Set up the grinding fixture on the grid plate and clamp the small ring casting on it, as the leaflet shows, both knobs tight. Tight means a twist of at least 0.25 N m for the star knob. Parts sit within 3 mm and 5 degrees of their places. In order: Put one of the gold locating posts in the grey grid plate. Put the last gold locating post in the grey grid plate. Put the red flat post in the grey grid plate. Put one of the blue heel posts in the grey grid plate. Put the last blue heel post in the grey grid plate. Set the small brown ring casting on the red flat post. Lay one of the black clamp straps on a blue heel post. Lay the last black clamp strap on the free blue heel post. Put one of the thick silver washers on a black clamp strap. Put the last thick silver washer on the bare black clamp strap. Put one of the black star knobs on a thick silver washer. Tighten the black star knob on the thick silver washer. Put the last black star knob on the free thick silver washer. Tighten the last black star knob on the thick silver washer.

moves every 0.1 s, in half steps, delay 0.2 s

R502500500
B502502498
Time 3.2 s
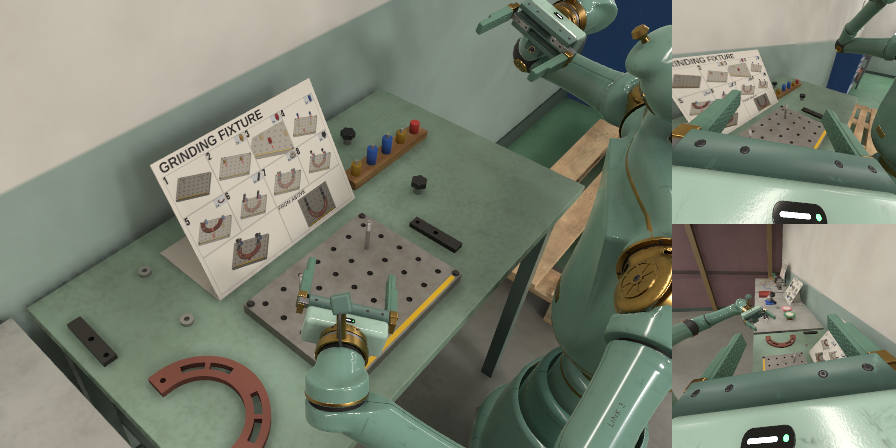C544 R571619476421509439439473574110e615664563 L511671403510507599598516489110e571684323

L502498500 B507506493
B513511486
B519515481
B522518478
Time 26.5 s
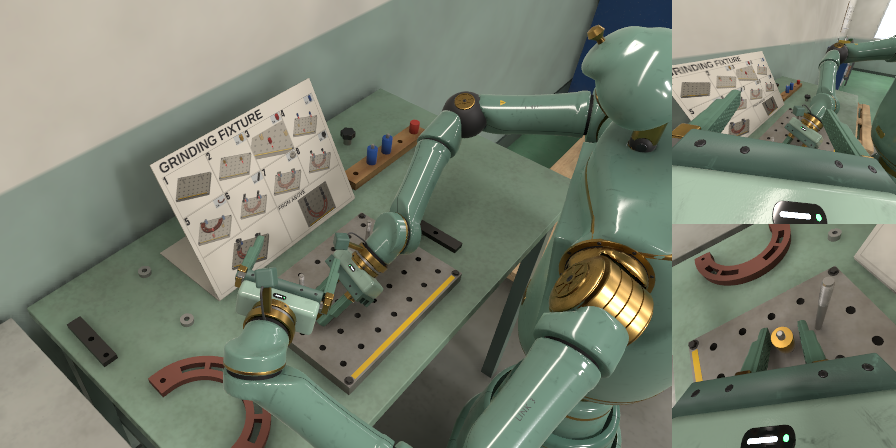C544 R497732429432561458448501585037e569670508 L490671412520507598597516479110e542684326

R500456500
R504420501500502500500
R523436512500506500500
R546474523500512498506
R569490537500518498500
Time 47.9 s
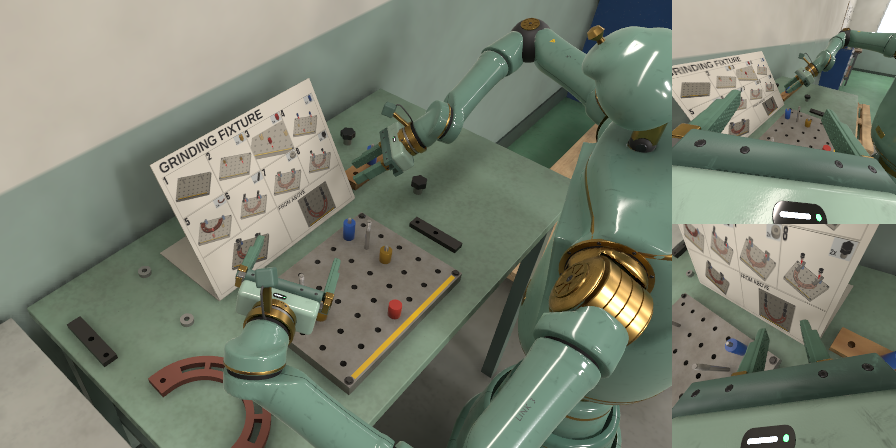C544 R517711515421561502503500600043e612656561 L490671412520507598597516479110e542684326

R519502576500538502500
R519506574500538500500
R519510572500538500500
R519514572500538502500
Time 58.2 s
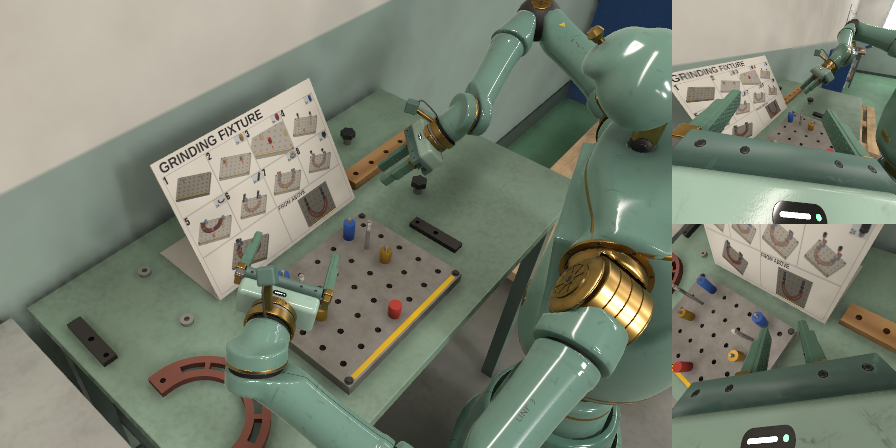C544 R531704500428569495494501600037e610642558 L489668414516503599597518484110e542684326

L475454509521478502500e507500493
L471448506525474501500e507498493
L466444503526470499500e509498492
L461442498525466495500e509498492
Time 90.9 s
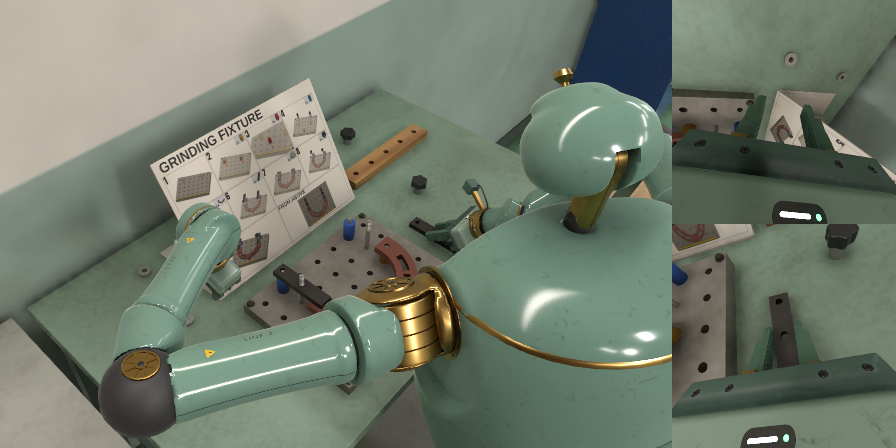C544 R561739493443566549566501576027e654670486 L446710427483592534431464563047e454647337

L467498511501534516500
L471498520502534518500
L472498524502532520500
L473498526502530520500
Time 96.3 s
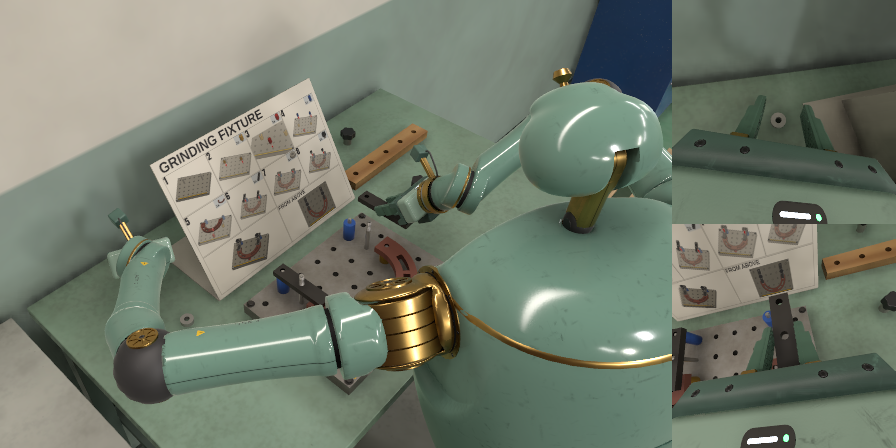C544 R526709478444567548566501576027e615649485 L407728461467565569590500543047e447668359

R495498497
hold
hold
R504504499502500502500
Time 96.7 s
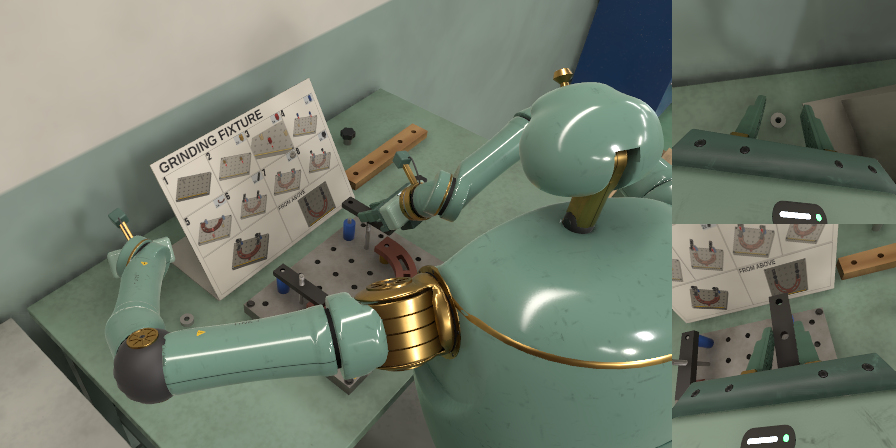C544 R522710477443567548565501576027e612650484 L407728461467565569590500543047e447667359

R504510499
R504508499502500502500
R502506500
R502508500
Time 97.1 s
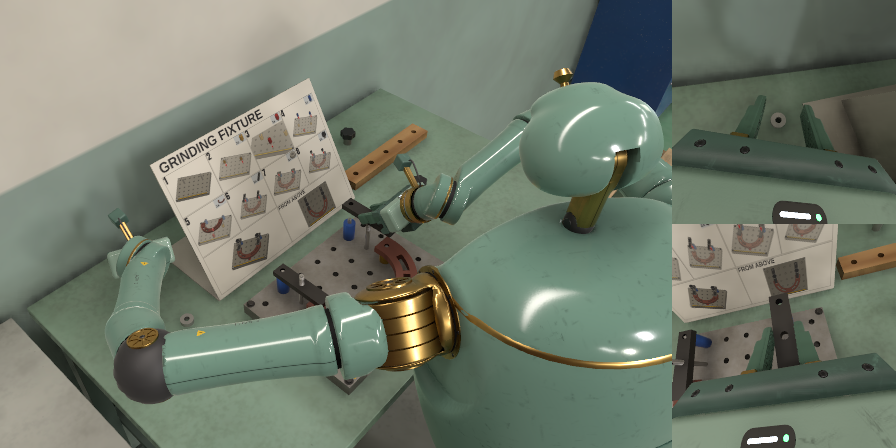C544 R522711477443566549565501576027e612651484 L407728461467565569590500543047e447668359

R502510498
R502506498
hold
hold
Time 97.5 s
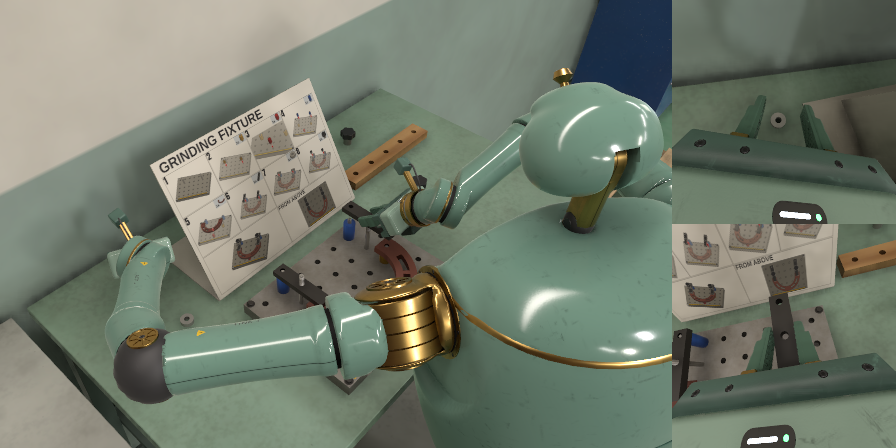C544 R522714477443565549565501576027e612653484 L407728461467565569590500543047e447668359

R502512500
R502526500
R502532498
R502530498
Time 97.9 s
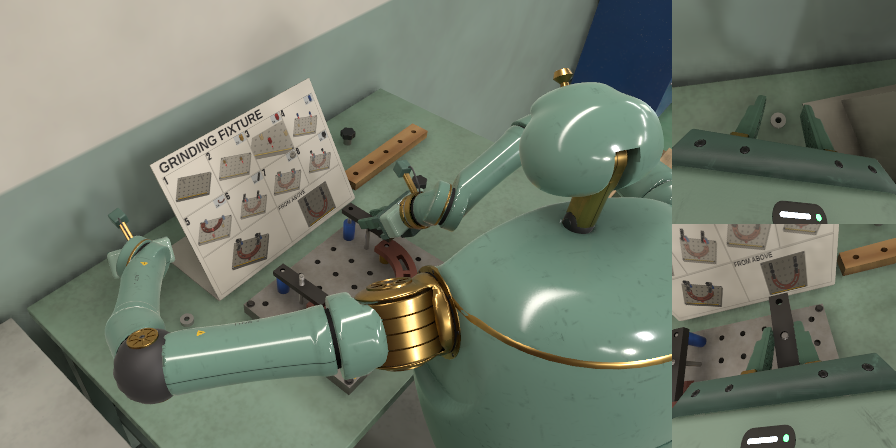C544 R522717477443566549565501576027e612655484 L407728461467565569590500543047e447668359

R502520498
R502510500
hold
hold
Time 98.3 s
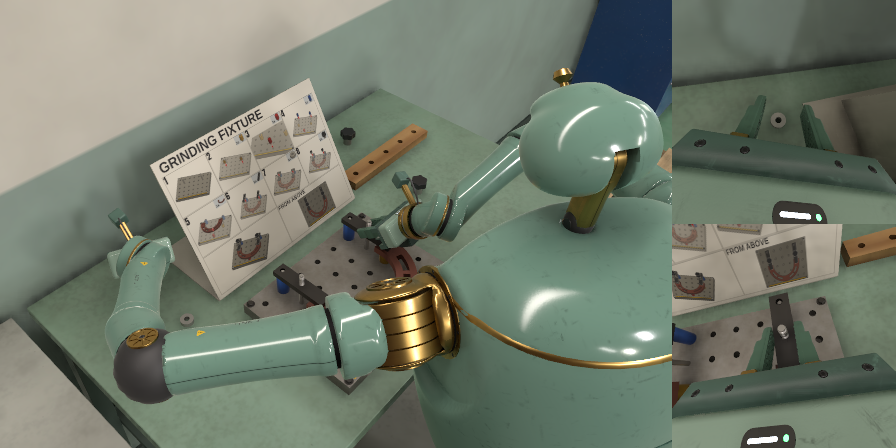C544 R522722477443566549565501576027e611659484 L407728461467565569590500543047e447667359

hold
R502500500502500500514
R502500500502500500513
hold
R500500498
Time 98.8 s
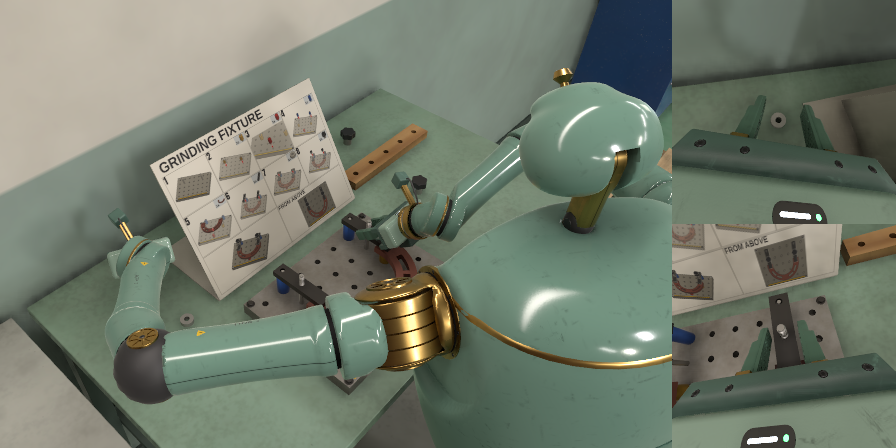C544 R522722477443566549566500576041e611659484 L407728461467565569590500543047e447668359

hold
hold
hold
R500460500 L500524500
R502424502 L500550500498500498500
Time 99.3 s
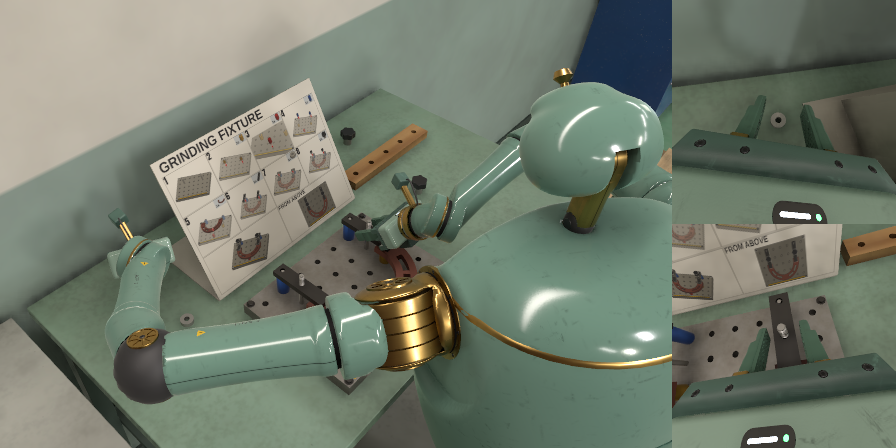C544 R522722477443566549566500576040e611659484 L407728461467565569590500543047e447668359

R513426505 L500554498
R527446513498500500500 L500540498e499510516
R548454525498500498500 L500524500e500504510
R566458536 L500510500500500502460
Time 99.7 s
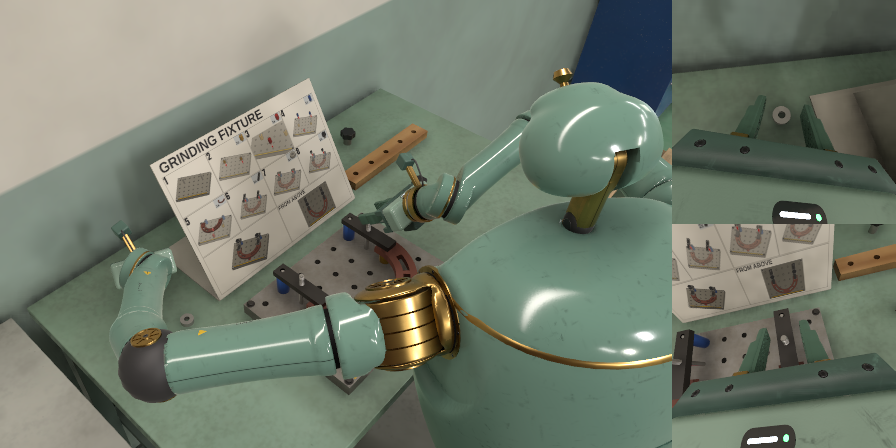C544 R525708478443566549565501576040e616649485 L407738461468566568591500543047e448671362

R580472541498500498500 L502504498500500500460
R586490544498500498500 L502500500500500500460
R589500547 L500498500500500500490
R589504547497500496500 L502498500500500500490
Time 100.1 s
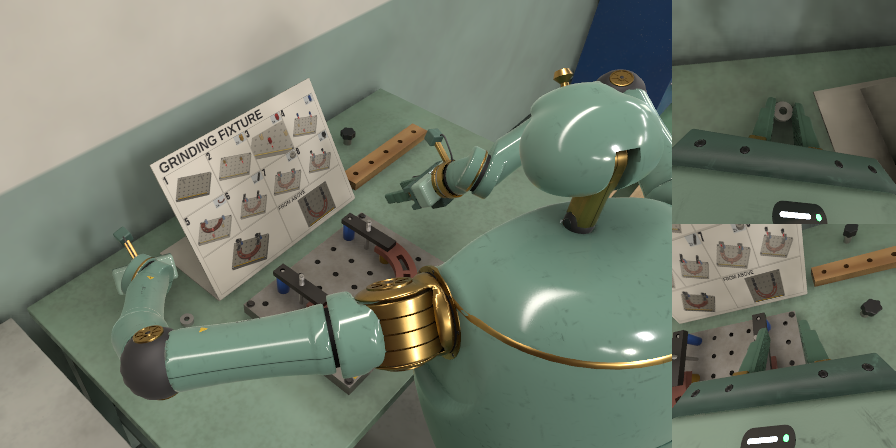C544 R541702486443567548565501576040e635644487 L407739461468565568591500542023e448672362

R587506546 L500498498500498500490
R582508543
R564506532500500498500
R541504520
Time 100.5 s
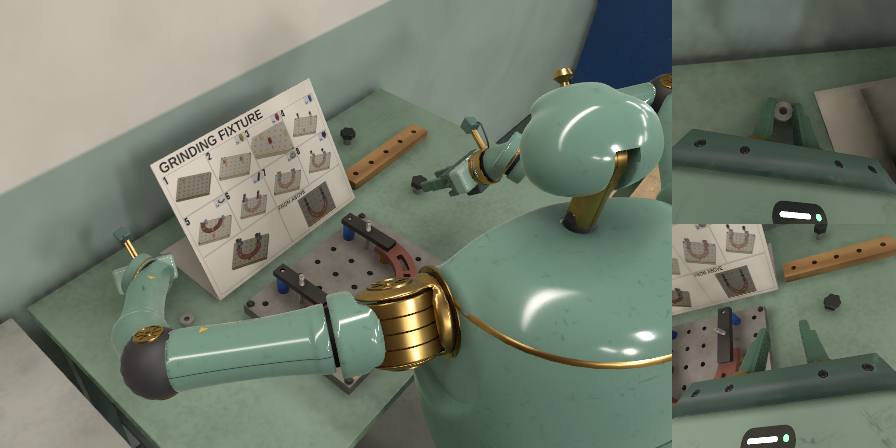C544 R559703496444568547565501576040e657645485 L407739461467565568590500543023e448672362

R520502508 L500500500
hold
R500500500
hold
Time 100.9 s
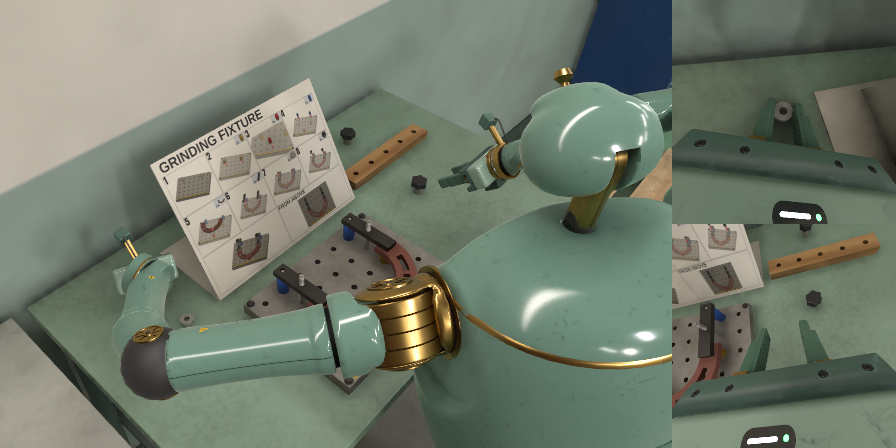C544 R565704499444568547565501576040e664646483 L407739461467565568590500543023e448672362

L502496500
L502478500
L501464496502502500500
L510470478500506500500
L523484454500510500500
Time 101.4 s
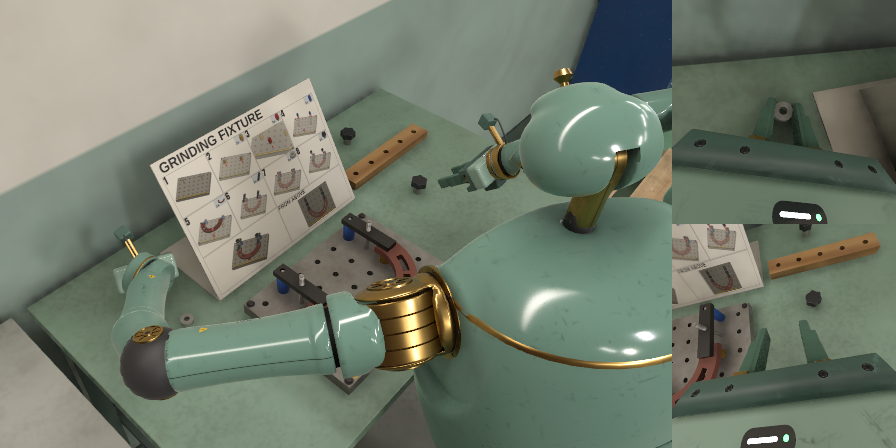C544 R565704499444568547565501576040e663646484 L407737461467565568590500543023e447670361

L537490431500516500500
L544490418500520500500
L543490420500518500500
L541494430502516500500
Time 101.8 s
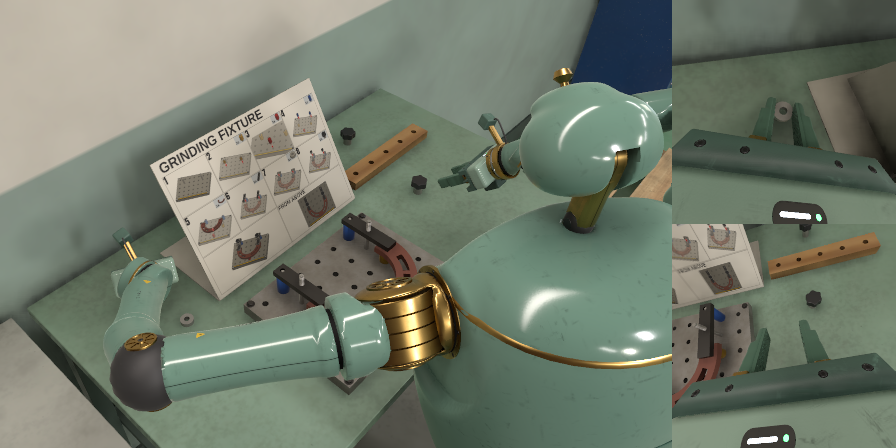C544 R565704499444568547565501576040e663646484 L412733450473565571594500535023e449661349

L539496439500514500500
L532494455500512500500
L532492475500512498500
L532492485500512498500e499442527
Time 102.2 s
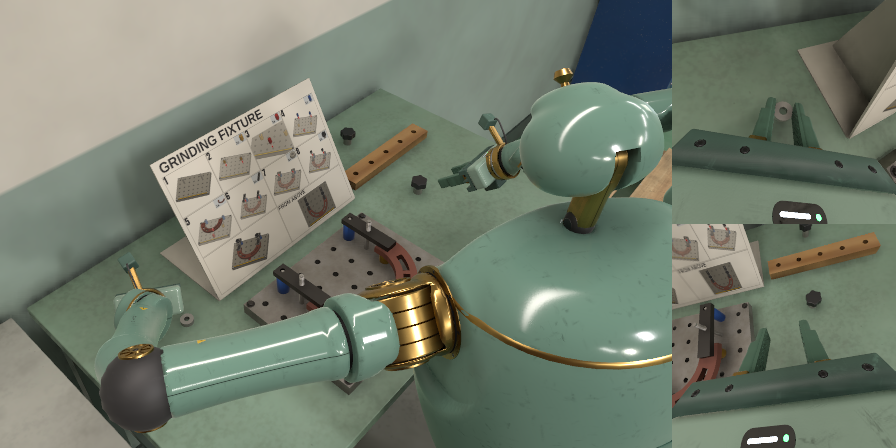C544 R565704499444568547565501576040e663646484 L420731436481565574597501525023e452651341

L532492487500510498500e500448522
L534492487500510498500e505470503
L529490482500510500500e507478494
L544484493500512500500e508486488
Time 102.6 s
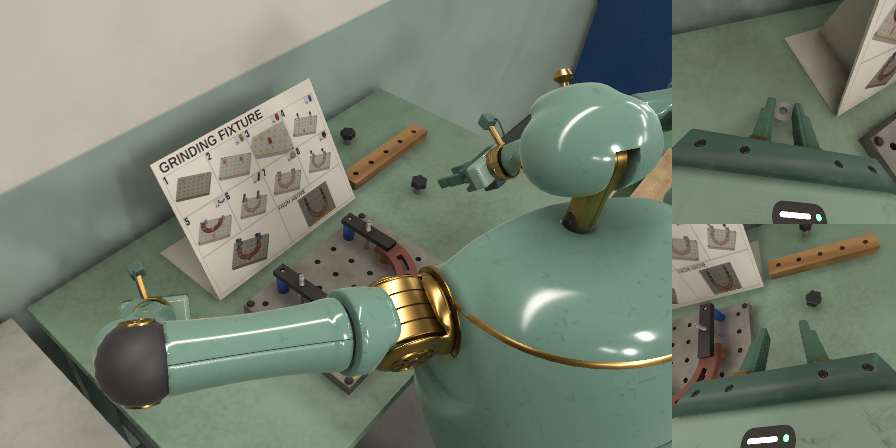C544 R565704499444568547565501576040e663646484 L427730433487565575598500518023e452641344

L570476514500518500500e507492486
L588466533500522500500e506498489
L595464544500522500500
L592464549502522500500
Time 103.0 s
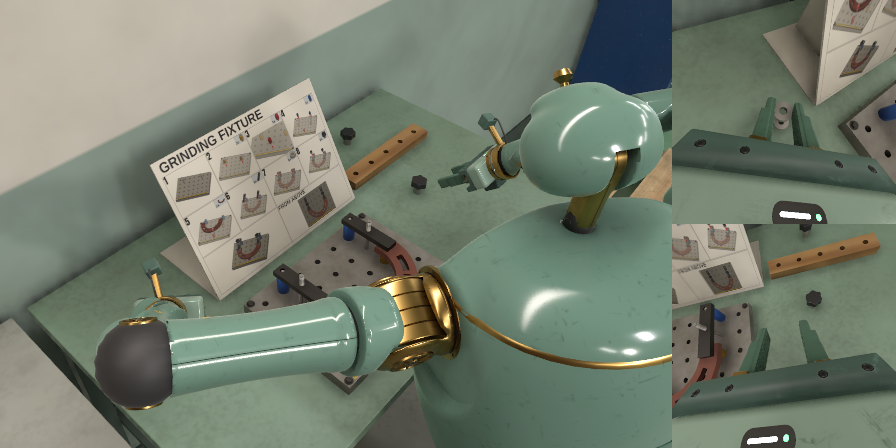C544 R565704499444568547565501576040e663646484 L438726433495565576600500507023e454639341

L592466549502522500500
L592464549500522500500e490506522
L590464549500522500500
L592464549500522498500
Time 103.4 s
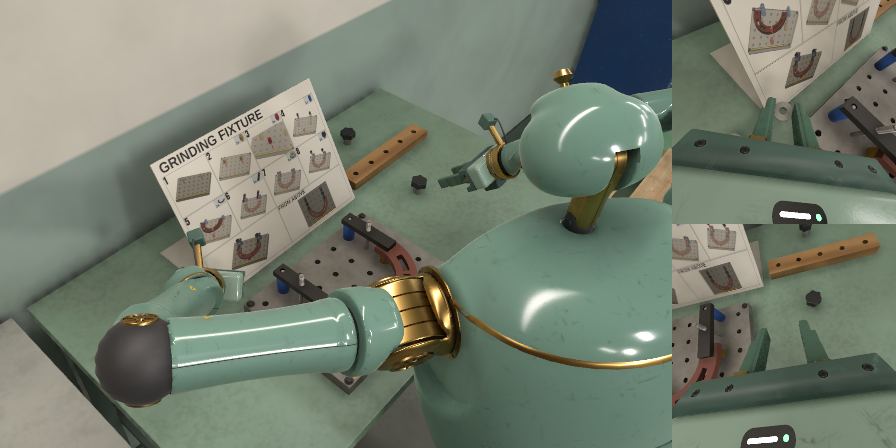C544 R565704499444568547565501576040e663646484 L458718444507565576600500491023e452640344

L592466549500520498500
L592470549502520500500
L589474547502520500500e493672528
L589480545502522500500e508680549
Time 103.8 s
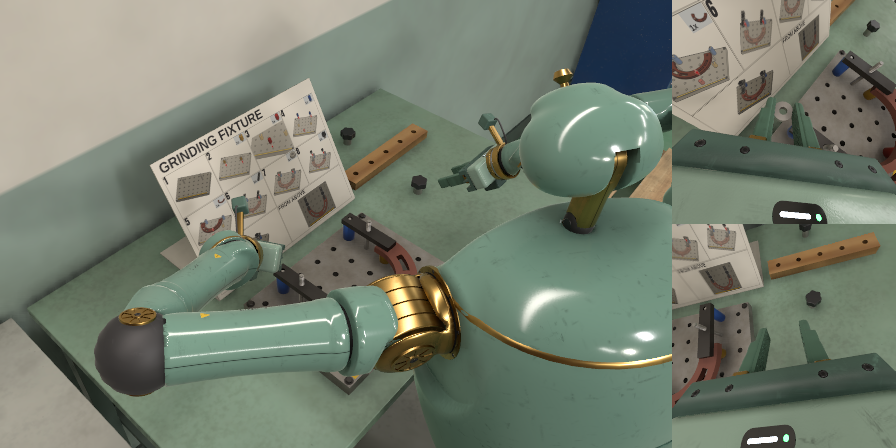C544 R565704499444568547565501576040e663646484 L477711455518565573597500476023e449654350

L595488548502522500500
L599498547500522500500
L599502545500520500500
L598506541502520500500
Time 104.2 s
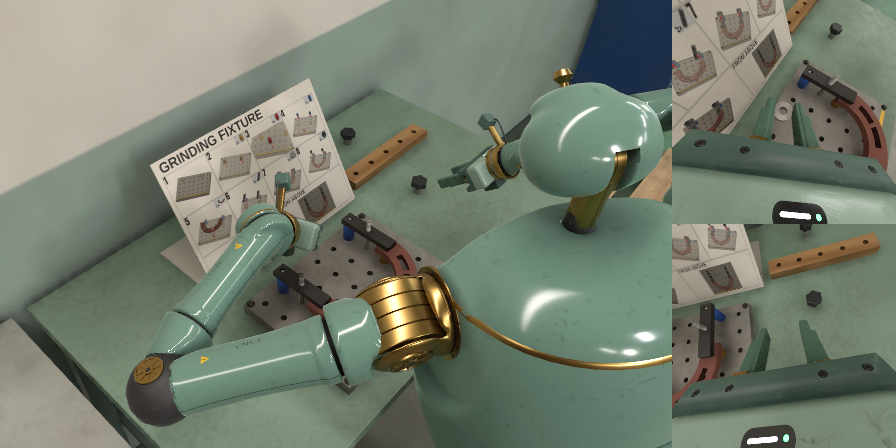C544 R564704499444568547565500576040e663646484 L497708466531565570592499461023e452687365

L598508539502520500500
L582508534500518500500e538544578
L558506525500512500500e529530553
L531502512500506500500e518514527
